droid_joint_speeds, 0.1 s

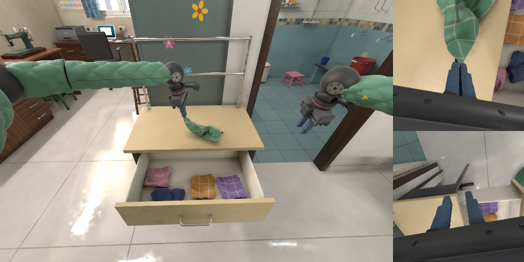R joints 95 77 -91 124 -96 84 -44, 645 -421 972, 20 1 -98, -98 -3 -20, 25. L joints 98 35 -101 101 93 -72 -34, 807 60 932, 10 -15 -98, -98 15 -12, 2. Torso joints 595. Base. Head 0 39. Camera 148 -3 1365, 77 0 -64, 0 -100 0

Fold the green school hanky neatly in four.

[0.00, 0.00, 0.00, 0.00, 0.00, 0.00, 0.00, 0.77, -0.13, 0.19, 0.02, 0.07, -0.08, 0.19, 0.06, 0.96, 0.000, 0.000, 0.000, 0.00, 0.00, 0.00]
